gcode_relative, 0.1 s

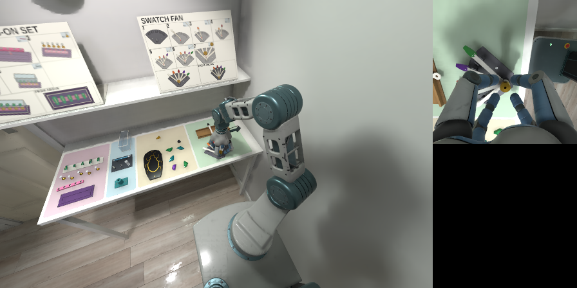R 490 -37 55, 0 0 -100, -76 65 0, 40, tips 0 -29 158, 29 0 158, 0 29 158, -29 0 158. Base. Camera 14 140 726, 61 -19 -77, -30 -95 0

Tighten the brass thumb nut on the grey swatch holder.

G91 G1 X-0.8 Y0.0 Z-0.2 A0.0 B0.0 C0.0 S39.8
